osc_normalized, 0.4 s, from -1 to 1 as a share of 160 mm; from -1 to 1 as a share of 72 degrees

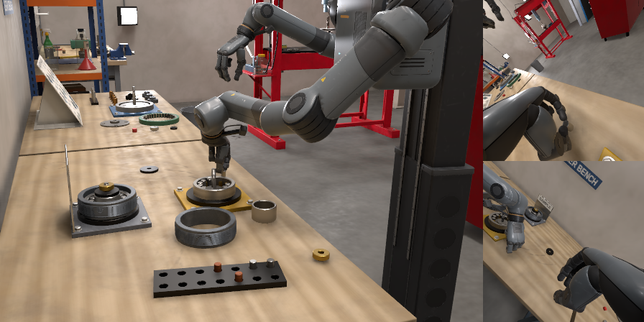R 357 -468 266, 0 -1 -100, 95 33 0, 17, tips 17 30 124, 25 63 125, 6 63 125, -13 40 67. L 420 -214 24, 0 -1 -100, 24 97 -1, 1, tips 17 -32 108, 25 -56 109, 6 -44 67, -13 -41 60. Camera 574 1158 492, -15 -94 -30, -99 15 0

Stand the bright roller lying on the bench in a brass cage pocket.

[0.000, 0.000, 0.000, 0.000, 0.000, 0.000, 0.65, 0.000, 0.000, 0.000, 0.000, 0.000, 0.000, 0.000, 0.000, 0.000, 0.000, 0.000, 0.000, 0.000, 0.001, 0.075, 0.000, 0.000, 0.000, 1.00, 0.000, 0.000, 0.000, 0.000, 0.000, 0.000, 0.000, 0.000, 0.000, 0.000, 0.000, 0.000]
